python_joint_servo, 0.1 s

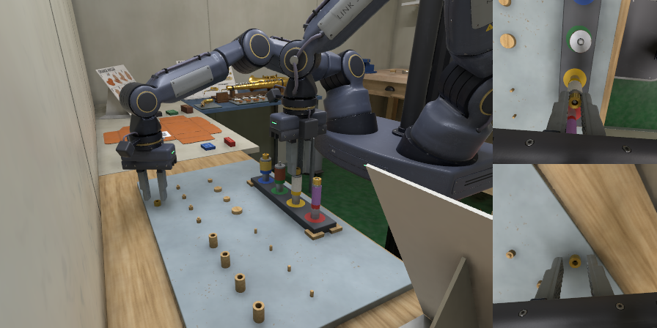R joints -9 80 -2 29 -18 75 -47, 685 -104 847, 0 0 -100, 87 -50 0, 29. L joints -18 36 6 111 -31 46 -41, 403 66 919, 0 0 -100, -100 -1 0, 15. Torso joints 529. Base. Camera 756 577 1174, -39 -85 -37, -90 43 -3
right.servo_j([-0.153, 1.395, -0.042, 0.503, -0.319, 1.307, -0.812])
right.gripper.move(0.029)
left.servo_j([-0.322, 0.629, 0.112, 1.929, -0.543, 0.809, -0.721])
left.gripper.move(0.015)
torso.move(0.529)
base.move(0.000, 0.000, 0.000)

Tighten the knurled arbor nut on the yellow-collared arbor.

left.servo_j([-0.228, 0.638, 0.229, 1.931, -0.626, 0.841, -1.144])
left.gripper.move(0.000)
